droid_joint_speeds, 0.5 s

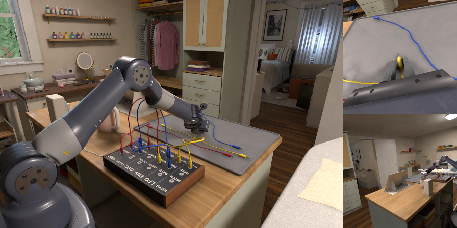R joints 4 63 58 56 23 109, 798 15 22, 70 27 -66, 35 -94 -1, 23. Torso joints 459. Base. Camera -20 -544 470, 69 64 -34, 68 -74 -1

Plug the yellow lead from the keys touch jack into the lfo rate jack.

[0.00, 0.00, 0.01, 0.02, -0.01, -0.02, 1.00, 0.000, 0.000, 0.000, 0.000]
